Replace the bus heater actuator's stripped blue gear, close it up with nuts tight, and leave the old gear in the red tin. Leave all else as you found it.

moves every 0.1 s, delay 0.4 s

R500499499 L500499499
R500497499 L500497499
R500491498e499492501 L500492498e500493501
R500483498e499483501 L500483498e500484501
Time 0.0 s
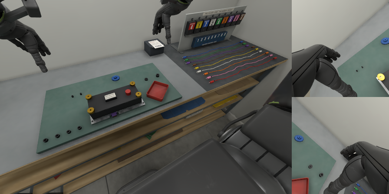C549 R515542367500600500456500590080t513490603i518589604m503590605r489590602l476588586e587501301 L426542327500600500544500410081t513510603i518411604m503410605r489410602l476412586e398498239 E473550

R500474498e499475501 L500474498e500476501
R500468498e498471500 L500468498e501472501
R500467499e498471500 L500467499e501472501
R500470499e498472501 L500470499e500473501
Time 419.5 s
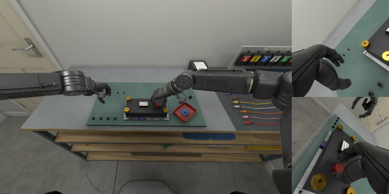C548 R516613340500600500402500520019t513522605i521552605m505556606r492536547l482535543e597547297 L451599342500600500479500402041t512487604i520434605m505434605r492466556l482467550e383535281 E500549

R517459498500522500500t500498500i499504500m500501499r500499503l500499502e514469482 L500489499t500502500i500498500m500498500
R531470498500523500500t500494500i499507500m501506500r500499505l501499505e523477474 L500489499t500506500i500495500m500494500
R543482497500524500500t500497500i500502500m501502500r500499504e528488469 L500490499
R553491497500524500500t500492500i500508500m500508500r500499504e532497464 L501493499
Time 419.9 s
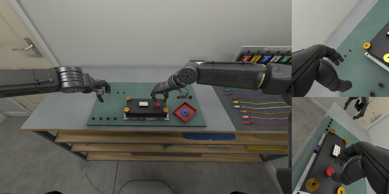C548 R516602340500600500405500530024t513520604i521555605m505558606r492536548l482534544e599542295 L451596342500600500479500402048t512491604i520431605m505430605r492466556l482467550e383534280 E500549

R558496497500523500500t500498500i500502500m500502500e532503462
R556499497500522500500t500493500i500507500m500506500l500500501
R550499497500519500500t500498500i500502500m500502500
R538500497499515500500t500492500i500507500m500507500
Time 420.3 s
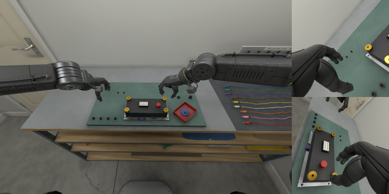C548 R527593340500600500417500555035t513515604i520563605m505563605r492534554l482533549e606534287 L451593342500600500479500402058t512496604i520426605m505425605r492466556l482467550e383532280 E500549

R526499498500510499500t500493500i500507500m500507500
R514500499500506499500
R506500499
Rt500499500
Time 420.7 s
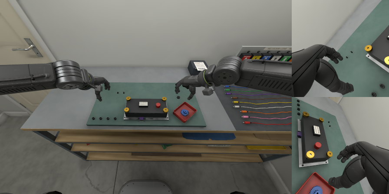C548 R546593339499600500434499575048t513509605i520569605m505570605r492534555l482533550e617536272 L451593342500600500479500402060t512497604i520425605m505424605r492466556l482467550e383532280 E500549

hold
hold
hold
hold
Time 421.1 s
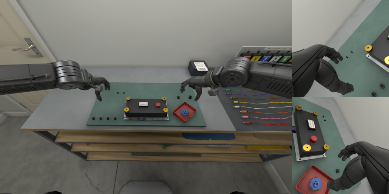C548 R550593339500600500438499579060t513503605i520575605m505575605r492534555l482533550e618537269 L451593342500600500479500402060t512497604i520425605m505424605r492466556l482467550e383532280 E500549

hold
hold
hold
hold
